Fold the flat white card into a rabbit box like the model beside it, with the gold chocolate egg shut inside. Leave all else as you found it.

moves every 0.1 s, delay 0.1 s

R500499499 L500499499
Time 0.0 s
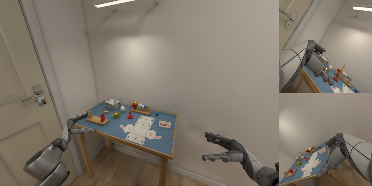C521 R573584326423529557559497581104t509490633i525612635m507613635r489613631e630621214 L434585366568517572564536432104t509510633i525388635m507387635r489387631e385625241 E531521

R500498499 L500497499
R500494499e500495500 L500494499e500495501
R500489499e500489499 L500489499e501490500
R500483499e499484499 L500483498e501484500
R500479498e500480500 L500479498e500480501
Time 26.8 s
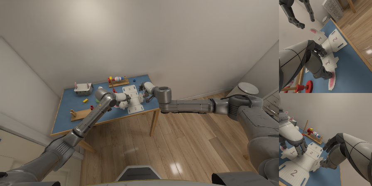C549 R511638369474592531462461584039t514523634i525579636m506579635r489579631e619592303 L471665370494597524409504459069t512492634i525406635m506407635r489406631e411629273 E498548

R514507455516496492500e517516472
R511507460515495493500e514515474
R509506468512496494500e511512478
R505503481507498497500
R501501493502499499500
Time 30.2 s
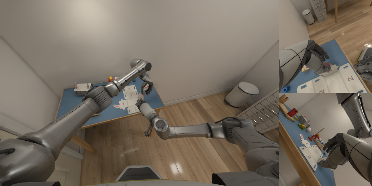C549 R506650350485574565442440555039t514523634i525579636m506579635r489579631e613610291 L513649381476592468409468474020t515468634i525432635m506431636r489431631e455591319 E498548

R497506500502500499500 L490517496t501496500i500505500m500506500r500505500
R496507499 L492513496t501496500i500505500m500506500r500505500
R497507500501499499500 L494507497t501496500i500505500m500506500r500505500
R497507500e496500503 L497502498t501496500i500505500m500506500r500505500
R497507500501500500500 Lt501496500i500506500m500506500r500505500
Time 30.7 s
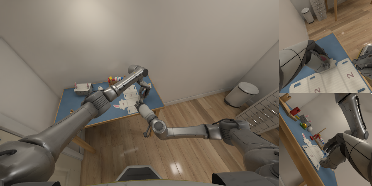C549 R505654350486573567441440553039t514523634i525579636m506579635r489579631e611611291 L510656380477592468409468474006t516462634i525439636m506440636r489438631e453595317 E498548

R497507500501500500500 Lt501496500i500505499r500505500
R497506500501499499500 Lt501496500
R497506501 Lt500495499i499503499m500502499r500505500
R497506501501500500500 L498497498501500499500t501488495i498506497m500504497r500505500
R498506501501500500500 L496495498501500497500t502480492i497511496m500507496
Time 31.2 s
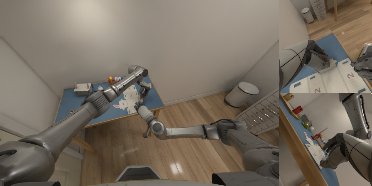C549 R503658351486572568440439552039t514523634i525579636m506579635r489579631e608613291 L510656380477592469409468474000t517459635i525444635m506444636r489445632e452595317 E498548

R497505501 L493491497502500492500t502480491i497511495r500504498
R497504501 L490487496503500487500t502480492i498512495r500504498
R497503502501500499500 L487484495504500484500t502480492i498512495m499506497
R497503502 L486483495505500483500t502480492r500502499
R497502502 L488485496504500485500t502480492
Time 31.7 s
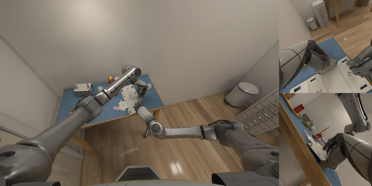C549 R502661352486571569439439551039t514523634i525579636m506579635r489579631e607615291 L506651379496597474404489473000t517458634i525444635m507446635r489448631e437604312 E498548

R497501503 L490488497503500488500t502480492
R497499507 L495493498502500493500t502480492
R496498510e495496509 Lt502480492
R496498511e494496510 Lt501480492
R497499510 Lt501480492
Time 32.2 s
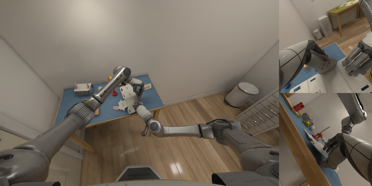C549 R501661356486571569439439551039t514523634i525579636m506579635r489579631e604614294 L504647378510597479404504473000t517458634i525444635m507446635r489447631e433607309 E498548

R498498506 L499499498t501480492
R499498501 Lt501480492
Lt501480492
Lt501480492
Rt500502500i500497500m500499500r500498500 L500500499t501480492
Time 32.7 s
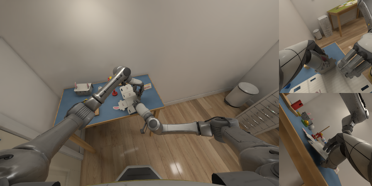C549 R500661359486571569439439551039t514523634i525579636m506579635r489579631e604613294 L503647378510597479404503473000t517458634i525444635m507446635r489447631e432607308 E498548

R498500498499501501500t501505500i500495500m500495500r500495500 L502505500499500503500t501480492m499505498
R497501497498502502500t501504500 L504511501497500506500t501480492
R496500497498503503500i500498499m500501500r500495500 L506514501497500508500t501480492
R495500497497504504500t500507498i499496498m500501499 L507515501497500508500t501480492i498511496r500503498
R493500497496504504500t501513496i499494498m500499499 L505513501498500507500t501480492r500504498
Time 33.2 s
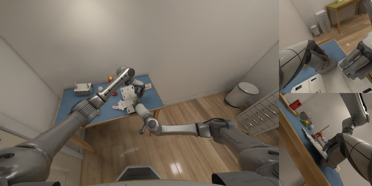C549 R498662358486573567444438556031t515528634i525573635m506577635r489573631e602616293 L505653379499596473404492473000t517458634i525445635m506446636r489446632e439604312 E498548

R491498497496505505500t500510497i499496499m500498499r500499500 L503509501499500506500t501480492
R487494498494508507500t500512497i500495499m500497499 L501505499t501480492
R484491499492510509500t500510497i500495499e480511498 L500501499t501480492
R484491499492510508500t500512497i500494499m500495500r500499500e481509499 Lt501480492
R487492499493508507500t499506499r500496500e483508499 Lt501480492
